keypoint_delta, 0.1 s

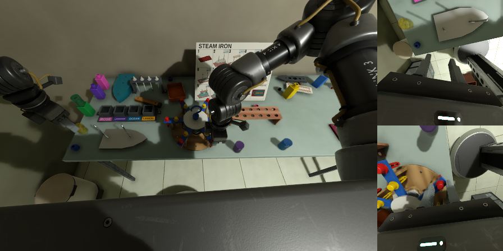R 105 520 264, 1 100 0, 2 0 -100, 30. L -423 412 261, 0 100 0, 91 0 -42, 44. Base. Camera 1445, 0 84 54, 100 0 0

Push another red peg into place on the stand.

R507479513500500500500500500 L500500500 B500500500
